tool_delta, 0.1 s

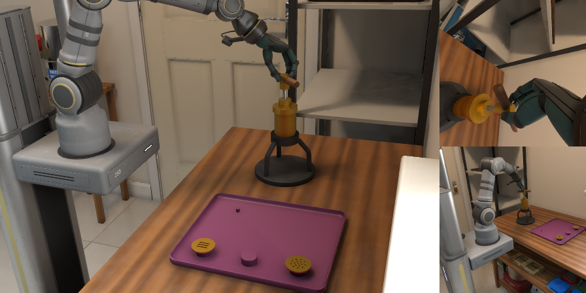R 140 367 1198, 20 90 -38, 90 -1 44, 16, tips 13 24 104, 18 52 105, 3 53 105. Base. Camera 636, -2 42 91, 100 5 0

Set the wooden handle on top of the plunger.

R501500503500500500497t500499500i500501500m500501500 B500500500
